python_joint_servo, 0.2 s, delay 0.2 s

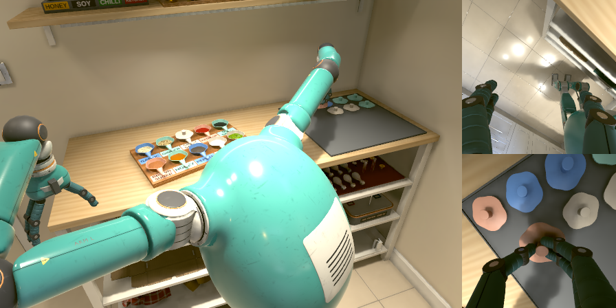R joints 79 119 -95 41 -45 84 -95, 212 -819 949, 2 0 -100, -85 -53 -1, 8, tips 0 -12 144, 12 11 145, -12 16 146. L joints 120 115 -62 127 -58 106 -45, 323 359 1056, 1 0 -100, 0 -100 0, 126, tips 0 75 145, 12 -74 147, -12 -74 147. Torso joints 391. Base. Camera -331 513 1578, 53 -64 -56, -78 -62 -4
right.servo_j([1.378, 2.083, -1.662, 0.709, -0.784, 1.469, -1.652])
right.gripper.move(0.008)
right.move_thumb(0.000, -0.012, 0.144)
right.move_index(0.012, 0.011, 0.145)
right.move_middle(-0.012, 0.016, 0.146)
left.servo_j([2.092, 2.010, -1.087, 2.216, -1.004, 1.841, -0.778])
left.gripper.move(0.126)
left.move_thumb(0.000, 0.075, 0.145)
left.move_index(0.012, -0.074, 0.147)
left.move_middle(-0.012, -0.074, 0.147)
torso.move(0.391)
base.move(0.000, 0.000, 0.000)

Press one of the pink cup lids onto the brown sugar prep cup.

right.servo_j([1.412, 2.303, -1.471, 1.266, -0.965, 1.399, -1.263])
right.gripper.move(0.000)
right.move_thumb(0.000, -0.004, 0.141)
right.move_index(0.012, 0.006, 0.144)
right.move_middle(-0.012, 0.007, 0.144)
left.servo_j([2.094, 2.011, -1.085, 2.214, -1.003, 1.843, -0.780])
